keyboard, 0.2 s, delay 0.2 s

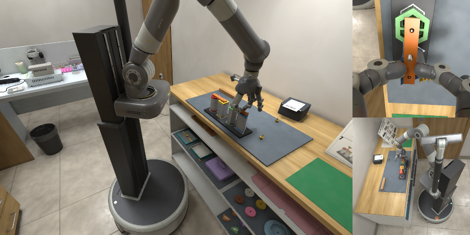R 315 475 726, -1 100 -1, 87 1 49, 10, tips 0 -19 158, 30 95 176, 0 14 160, -30 95 177. Base. Camera 605, -1 58 82, 100 2 0

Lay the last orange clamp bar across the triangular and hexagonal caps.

> f1 z2 thumb 0 -7 3 middle 0 9 3
